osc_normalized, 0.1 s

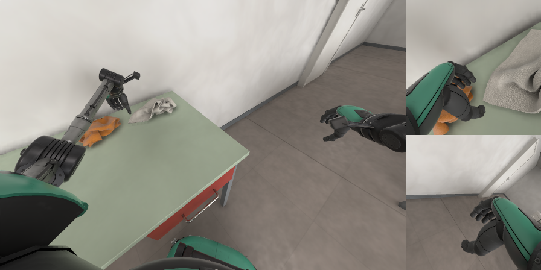R 567 -266 962, 34 0 -94, 94 1 34, 54, tips 15 13 124, 21 81 126, 4 81 125, -12 82 121, -28 83 109. L 572 598 888, -1 0 -100, -43 -90 1, 54, tips 15 -12 124, 21 -81 125, 4 -82 125, -13 -81 121, -28 -84 110. Base. Head 17 40. Camera 135 25 1297, 65 23 -73, 29 -96 -4

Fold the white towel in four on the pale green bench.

[0.000, 0.000, 0.000, 0.000, 0.000, 0.000, -0.12, 0.000, 0.000, 0.000, 0.000, 0.000, 0.000, 0.000, 0.000, 0.000, 0.000, 0.000, 0.000, 0.000, 0.000, 0.000, 0.000, 0.000, 0.000, 0.000, 0.000, 0.000, -0.13, 0.000, 0.000, 0.000, 0.000, 0.000, 0.000, 0.000, 0.000, 0.000, 0.000, 0.000, 0.000, 0.000, 0.000, 0.000, 0.000, 0.000, 0.000, 0.000, 0.000]
